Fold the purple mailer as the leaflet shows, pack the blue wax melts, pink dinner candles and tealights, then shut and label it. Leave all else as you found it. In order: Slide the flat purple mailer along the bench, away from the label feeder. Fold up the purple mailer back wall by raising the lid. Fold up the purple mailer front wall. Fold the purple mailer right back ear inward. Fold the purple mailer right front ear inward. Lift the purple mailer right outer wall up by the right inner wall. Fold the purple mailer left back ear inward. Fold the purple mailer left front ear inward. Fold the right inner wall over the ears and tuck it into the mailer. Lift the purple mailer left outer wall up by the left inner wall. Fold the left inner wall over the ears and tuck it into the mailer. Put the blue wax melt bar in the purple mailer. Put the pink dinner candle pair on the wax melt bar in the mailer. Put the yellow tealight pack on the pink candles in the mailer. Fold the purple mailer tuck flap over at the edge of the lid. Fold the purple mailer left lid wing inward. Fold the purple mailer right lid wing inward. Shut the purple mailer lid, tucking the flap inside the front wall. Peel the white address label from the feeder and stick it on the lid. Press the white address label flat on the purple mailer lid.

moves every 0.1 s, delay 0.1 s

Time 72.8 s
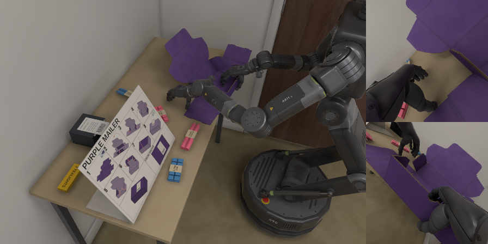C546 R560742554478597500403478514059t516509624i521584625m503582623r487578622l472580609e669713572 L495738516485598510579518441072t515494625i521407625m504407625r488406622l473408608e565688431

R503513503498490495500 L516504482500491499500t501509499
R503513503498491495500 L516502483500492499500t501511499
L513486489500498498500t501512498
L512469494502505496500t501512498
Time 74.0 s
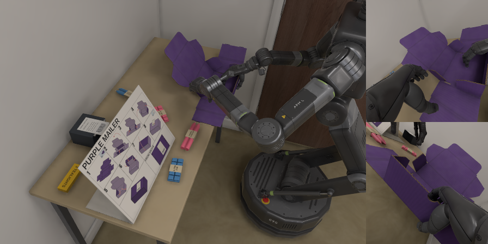C546 R560742555478597497403478502059t515508624i521583625m503582623r488577622l472580609e669711578 L524715510522592532548519414078t515500624i522407625m504407625r488406622l473407608e566677410

L527495526513530486500
L525496525512528487500
L517497517508519491500
hold
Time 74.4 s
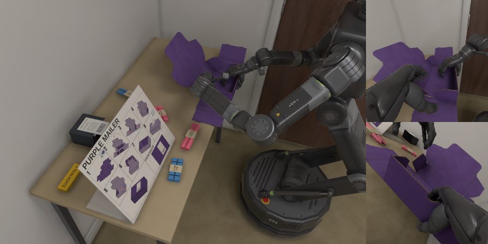C546 R560742555478597497403478502059t515508624i521583625m503581623r488577622l472580609e669711578 L535713519549581533518528406078t515500624i522407625m504407625r488406622l473407608e564683424

hold
hold
hold
L499501502500500499500
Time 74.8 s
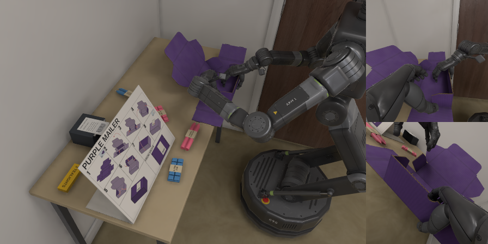C546 R560742555478597497403478502059t515508624i521583625m503581623r488577622l472580609e669711578 L537712519552579533515530406078t515500624i522407625m504407625r488406622l473407608e564683424

Li500499500
Lt516490502i500491498m500496500r500499500
Lt545465495i502477493m500485500r499490499l498495498
Lt556439478i504461481m500459491r498476495l494487494
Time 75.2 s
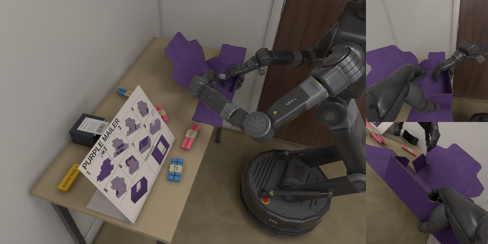C546 R560742555478597497403478502059t515508624i521583625m503581623r488577622l472580609e669711578 L537712520552579533515530406076t534490626i522397623m504402626r488404622l473407608e564683425

Lt538422459i505460474m500450481r496458483l491479487
Lt500427455i503474480m500458478r496461479l490476481
Lm500483488r497479487l493484486
Lt481477486i501496496m500492492r498490491l496493493
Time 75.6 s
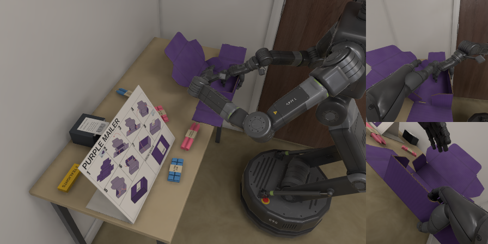C546 R560742555478597497403478502059t515508624i521583625m503581623r488577622l472580609e669711578 L537712520552579533515530406035t566404579i526359599m504349606r483360603l462381590e564683425

Lr499495495l498496495
L496502502t495497499l499498497
L484515510501502502500t498499499r500498497
L474529517501504503500r500498497
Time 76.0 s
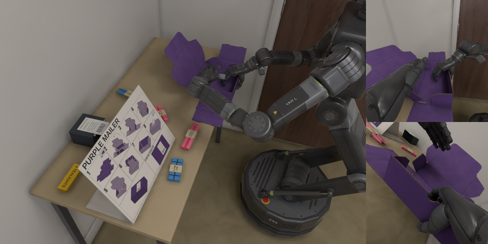C546 R560742555478597497403478502060t515508624i521583625m503582623r488577622l472580609e669711578 L535714520552579533514530406030t556396575i527357597m504347602r482355598l460378586e563684427

L479541516501504503500
L492543508r500499498
L506536499500501502500
L511525495501501503500r500498497
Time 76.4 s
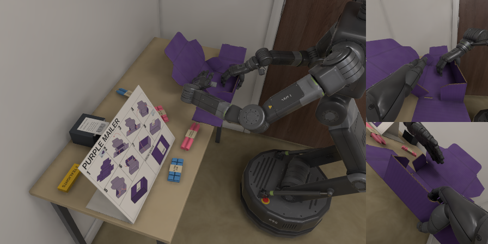C546 R560742555478597496403478502059t516508624i521583625m503581623r488577622l472580609e669711578 L531729524551580532509532406030t556396574i527357597m504347602r483357600l460378586e563687438

L511515494503504506500r500497497e507506489
L510511493506507509500
L509510491507510511500
L508510491507512511500r500498497
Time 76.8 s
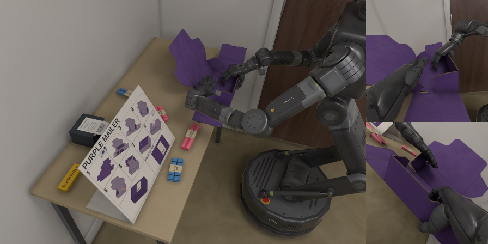C546 R560742555478597497403478502060t516508624i521583625m503581623r488577622l472580609e669711578 L534733521544583534498539408030t556396574i527357597m504347602r483355598l460376584e566690434

L506510491506513509500r500499499
L506511492506514507500r499500500
L508512494505514504500r500501501
L510513497504514502500
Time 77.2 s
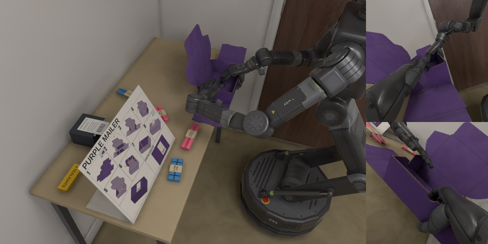C546 R560742555478597497403478502060t516508624i521583625m503581623r488577622l472580609e669711578 L537736518541585534478546414030t556396574i527357597m504347602r482354597l461376584e567691435

L512514499502509501500l499502502
L512514499500504502500l499503503
L509516500501497506500l498503504
L504517502502494510500l498503503
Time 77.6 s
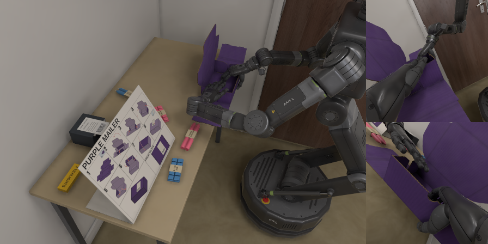C546 R560742555478597497403478502060t516508624i521584625m503582623r488577622l472580609e669711578 L541740517538585536469548418030t556396574i527357597m504347602r483355597l461375583e568693435

L501514503501494508500l497503504
Lt499500500l498505506
L500509500t501501502
Ll499506507
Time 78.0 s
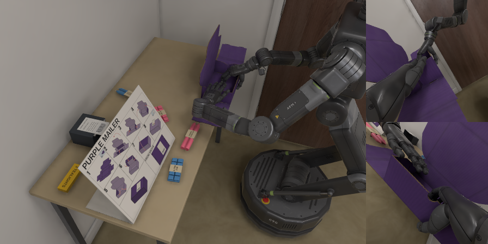C546 R560742555478597497403478502060t516508624i521584625m503582623r488577622l472580609e669711578 L541741518528587541470548418028t555395572i527357597m504347602r483355597l460375583e571695432

L501510499497500498500t500502503
Lt499502504
L501510499
Re499501496 Lt499502504l500505506
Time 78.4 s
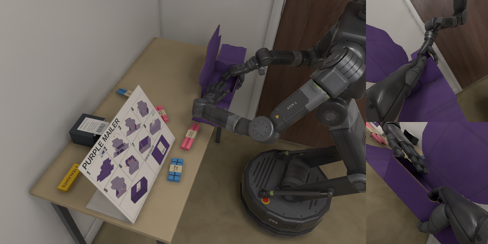C546 R560742555478597497403478502060t516508624i521584625m503582623r488577622l472580609e669711578 L541741519528587541469549418029t555395573i527357597m504347602r483355597l459376584e571695432

Re501505486 Lt500502504
Re502509476 Lt500502504
Re502510472 Lt500503504l500506506
Re501507480
